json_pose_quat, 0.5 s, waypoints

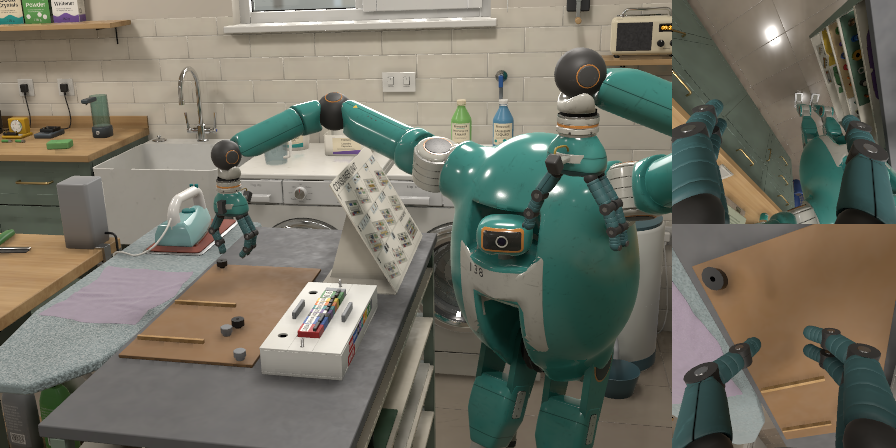R 312 -640 982, 1 2 -100, -30 95 1, 47, tips 0 -35 145, 12 29 146, -12 30 146. L 409 305 1241, 0 0 -100, 0 -100 0, 126, tips 0 75 145, 12 -74 147, -12 -74 147. Base. Camera 1508 882 1647, -68 -67 -30, -69 72 -5
{"right": {"position": [0.312, -0.640, 0.982], "rotation": [0.008, -0.153, 0.988, 0.007], "gripper": 0.047, "thumb": [0.000, -0.035, 0.145], "index": [0.012, 0.029, 0.146], "middle": [-0.012, 0.030, 0.146]}, "left": {"position": [0.409, 0.305, 1.241], "rotation": [0.001, 1.000, 0.001, 0.002], "gripper": 0.126, "thumb": [0.000, 0.075, 0.145], "index": [0.012, -0.074, 0.147], "middle": [-0.012, -0.074, 0.147]}, "base": [0.000, 0.000, 0.000]}

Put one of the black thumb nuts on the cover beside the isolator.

{"right": {"position": [0.273, -0.762, 0.955], "rotation": [0.004, -0.117, 0.993, 0.002], "gripper": 0.045, "thumb": [0.000, -0.032, 0.145], "index": [0.012, 0.030, 0.147], "middle": [-0.012, 0.031, 0.147]}}
